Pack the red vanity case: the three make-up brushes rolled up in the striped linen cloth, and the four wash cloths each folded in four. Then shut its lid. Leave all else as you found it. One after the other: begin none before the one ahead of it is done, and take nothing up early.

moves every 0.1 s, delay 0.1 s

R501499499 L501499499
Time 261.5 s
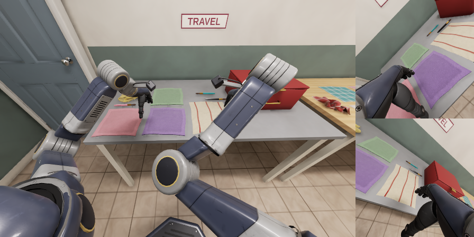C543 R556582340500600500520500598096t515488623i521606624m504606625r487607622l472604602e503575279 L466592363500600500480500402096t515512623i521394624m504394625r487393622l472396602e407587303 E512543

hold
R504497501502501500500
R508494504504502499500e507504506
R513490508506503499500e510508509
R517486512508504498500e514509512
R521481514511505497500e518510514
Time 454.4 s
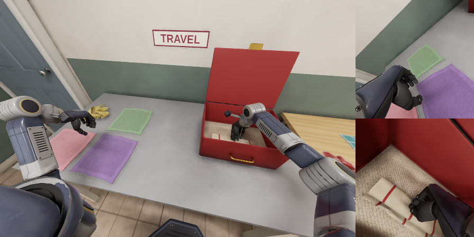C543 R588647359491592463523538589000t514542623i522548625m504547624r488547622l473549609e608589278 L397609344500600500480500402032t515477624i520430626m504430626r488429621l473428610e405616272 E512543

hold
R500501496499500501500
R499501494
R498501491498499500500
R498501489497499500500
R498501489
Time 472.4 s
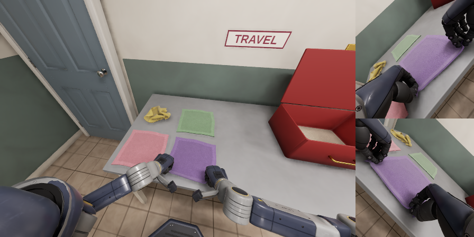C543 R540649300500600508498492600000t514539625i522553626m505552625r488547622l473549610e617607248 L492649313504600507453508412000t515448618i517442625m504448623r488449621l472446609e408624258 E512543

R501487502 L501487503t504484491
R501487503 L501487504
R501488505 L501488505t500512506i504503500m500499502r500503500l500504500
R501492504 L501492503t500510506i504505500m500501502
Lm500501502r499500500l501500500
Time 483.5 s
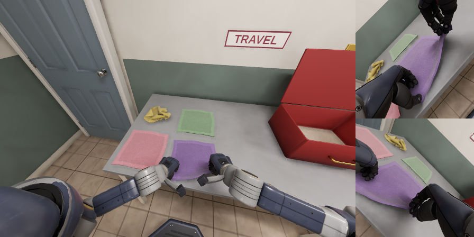C543 R543637307500600508497492600000t514539625i522553626m505552625r488547622l473549610e617604252 L498651309502600505455505411022t514473624i521434625m504436625r487437622l472435609e414627262 E512543

Lt501495500i500505500r500505500l500505500
Li500506500m500505500r500505500l500505500
L500502499t500495500i500506500m501505500r500505500l500505500
Lt500495500i500506500m500505500r500505500l500505500
Lt500495500i500507500m500505500r500505500l500505500
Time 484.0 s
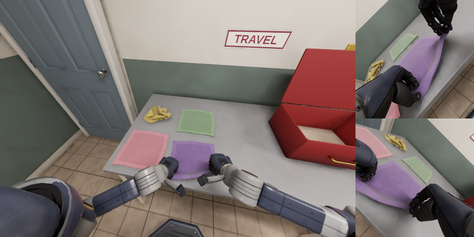C543 R543637307500600508497492600000t514539625i522553626m505552625r488547622l473549610e617604252 L498651309502600505455505411009t515467624i521442626m504443625r487444622l472442609e414627262 E512543

Lt500495500i500507500m500505500r500505500l501505500
Lt500495500i500507499m500505500r500505500l501505500
Lt500495500i500508498m500505500r500506500l500505500
L499503499t500494500m500506500l500504500
Lt500497499i500504499m500502499
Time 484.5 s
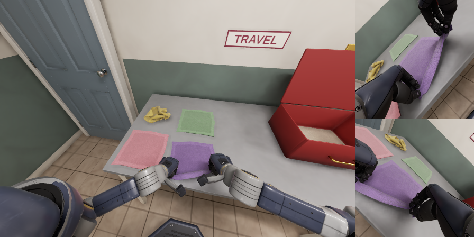C543 R543637307500600508497492600000t514539625i522553626m505552625r488547622l473549610e617604252 L498650309502600505455505411000t515463625i522447626m504449626r487452622l472450609e413627262 E512543

L499502500t502483494i499511496m501505497
Lt503470487i498519492m501509495
Lt505461480i497523489m501512494
L500502499
hold
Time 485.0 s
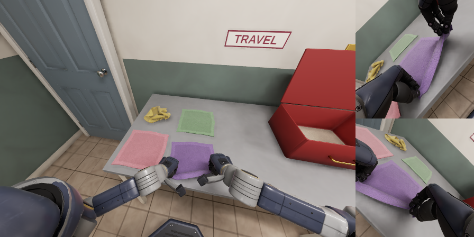C543 R543637307500600508497492600000t514539625i522553626m505552625r488547622l473549610e617604252 L498650309502600505455505411000t514462625i520448626m502451625r487453622l472451609e414627262 E512543

Li498524489
hold
L500503499
hold
L500502499
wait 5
R500498501 L500497500
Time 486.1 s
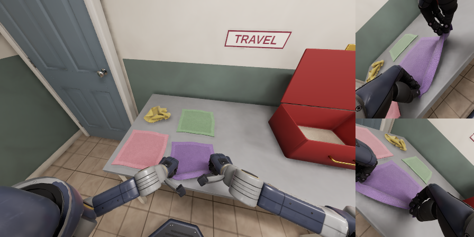C543 R543637307500600508497492600000t514539625i522553626m505552625r488547622l473549610e617604252 L498651309502600505455505411000t515461625i521448626m502452625r487453622l472451609e414627262 E512543

R500495503 L500491501
R500493505500499501500 L500485502
R500491506 L500481503
R501491507501500500500 L499479505
R501492506 L499479507
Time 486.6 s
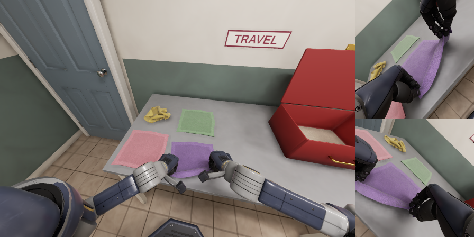C543 R543634310499600509497491600000t514539625i522553626m505552625r488547622l473549610e617603254 L498644311502600505455505411000t515461625i522448626m502452625r487453622l472451609e420631262 E512543

R500492506 L499481510
R500492507e500494509 L499484511
R500493508 L499486512
R500494510 L499488515
R501494511 L499490517
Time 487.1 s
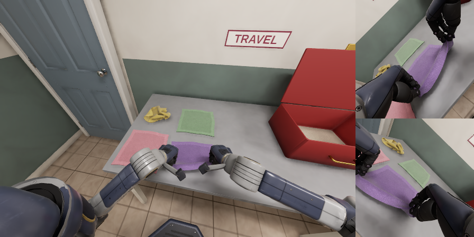C543 R544630314499600509497491600000t514539625i522553626m505552625r488547622l473549610e617600258 L497634317502600504455505411000t515461625i522448626m502452625r487453622l472451609e429633269 E512543

R501495511 L500491518
R500496509 L500493515
R500498506 L500495511
R500499502 L500498505
hold
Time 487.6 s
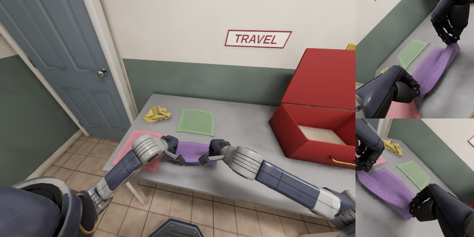C543 R544628319499600509497491600000t514539625i522553626m505552625r488547622l473549610e616599260 L498630325502600505455505411000t515461625i522448626m502452625r487453622l472451609e429630277 E512543

hold
hold
hold
hold
R501500505499500500500 L500500504
R502500511 L501500509499500501500
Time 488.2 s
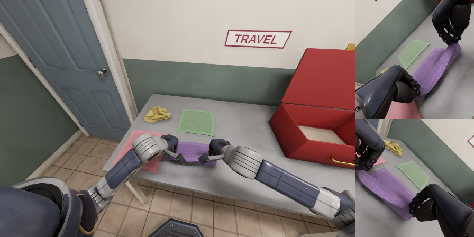C543 R544628320499600509497491600000t514539625i522553626m505552625r488547621l473549609e616599260 L498631325502600505455505411000t515461625i522448626m502452625r487453622l472451609e429630277 E512543

R502501517499500500500 L502500514498500501500
R503502520498500500500e498493509 L502502518
R503503521498500500500 L502503518499500500500
R503504521498500499500 L502503517498500501500
R503505520498500499500 L502504517498500501500
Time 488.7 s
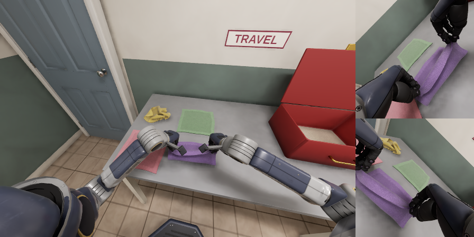C543 R546630330500600505497495600000t514539625i522553626m505552625r488547621l473549609e615597265 L499632334501600501455502410000t515461625i522448626m502452625r487453622l472451609e429626284 E512543

R503506520498500500500 L502505517498500501500
R503508519498500500500 L501506516498500501500
R503509519497500500500 L502508515497500501500
R503511518497500500500e494496510 L502510516497499501500
R502513518497500500500 L502512515497500502500
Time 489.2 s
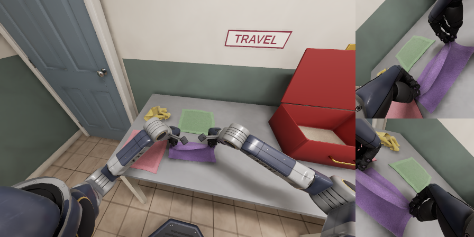C543 R548634341500600499497501600000t514539625i522553626m505552625r488547621l473549610e612596270 L500636344499600496456496410000t515461625i522448626m502452625r487453622l472451609e430623290 E512543

R502515516497500500500 L501513513498500502500
R503516514497500500500 L501513512498500501500
R502517511 L501515510
R502517510 L501515508
R502514507 L501512505
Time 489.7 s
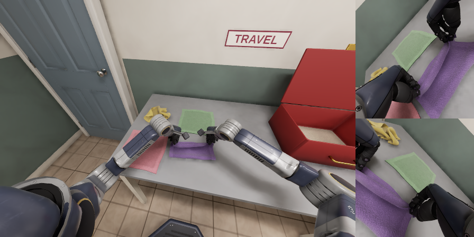C543 R549644350500600494497506600000t514539625i522553626m505552625r488547622l473549610e608598273 L501644351496600492456491411000t515461625i522448626m502452625r487453622l472451609e432623291 E512543

R501510503 L500508503
R501505501 L500504501
hold
L499500499
hold
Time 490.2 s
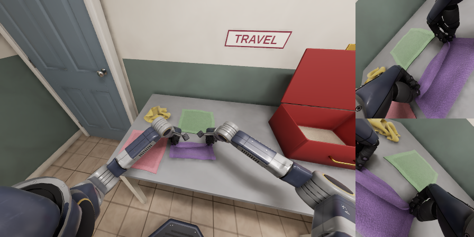C543 R549648352500600495497505600000t514539625i522553626m505552625r488547622l473549610e607599273 L501647352496600492456491411000t515461625i522448626m502452625r487453622l472451609e432624291 E512543

hold
R500501498 L500500498
R500502497500501499500 L499502497
R500502497 L499503496
R500502497 L499502496e497499500
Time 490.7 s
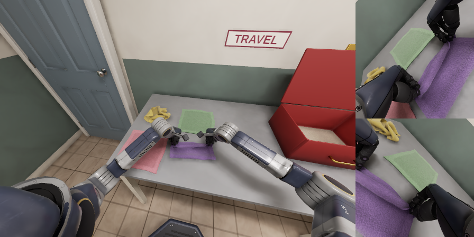C543 R549648351500600495497505600000t514539625i522553626m505552625r488547622l473549610e607600272 L501648352496600492456491411000t515461625i522448626m502452625r487453622l472451609e432624290 E512543

R500501498e501498500 Le497498502
Re501497501
hold
hold
R501498499t505536481i497480490m500489495r500501500l499500500 L499499499t505463481i497523489
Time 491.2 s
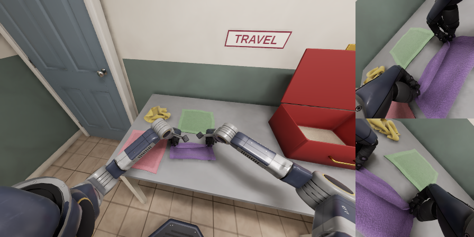C543 R549649351501600495497505600000t514539625i522553626m505552625r488547622l473549609e607599272 L501649351496600492456491411000t515461625i522448626m502452625r487453622l472451609e431624290 E512543

R501495499500500501500t503522490i498491496m499499498r499510502l497508502 L499496498t503476489i498512495m502501498r499492501l498493501
R501492499t501493499i499514500m499517500r498524503l496524502 L499493498t501502498i500491501m501484501r499479502l498480502
R500490499t501472500i499526500m500529500r498531501l499532501 L499491499t500521500i499479500m500473502r498470502l500477501
R500489499t501467500i499525499m500525500r500528499 L499490500t500527500i500479499m501478500r501481499l501481500
R499490498i500522499m500517500r502516498l502514498 L499489499t499524501i500481498m501483500r502492498l500488499
